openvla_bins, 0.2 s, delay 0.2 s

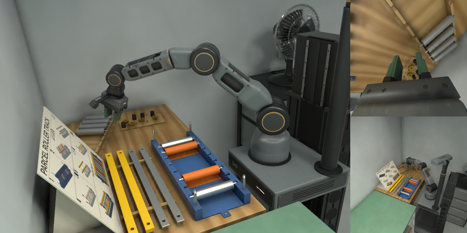R -257 -3 1232, -21 80 57, -85 -44 30, 34. Base. Camera 616, -8 -91 -42

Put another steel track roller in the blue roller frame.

104 129 144 103 160 180 91 128 128 128
